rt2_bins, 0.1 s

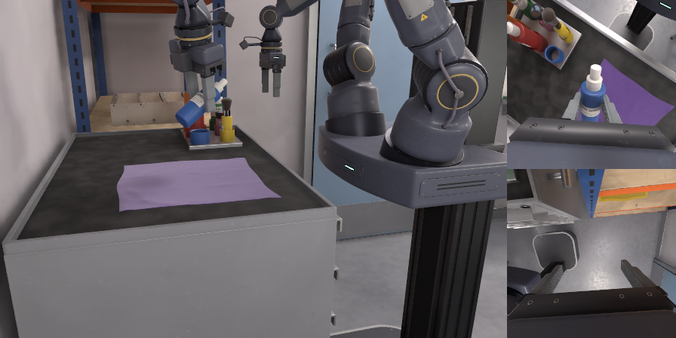R 211 -442 1053, 0 0 -100, 0 -100 0, 110. L 502 40 1093, -12 -24 -96, -50 85 -15, 37. Base. Camera 625 897 1216, -25 -92 -29, -97 26 0

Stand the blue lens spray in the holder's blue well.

0 128 128 128 128 128 128 0 127 119 128 120 139 133 187 128 128 128
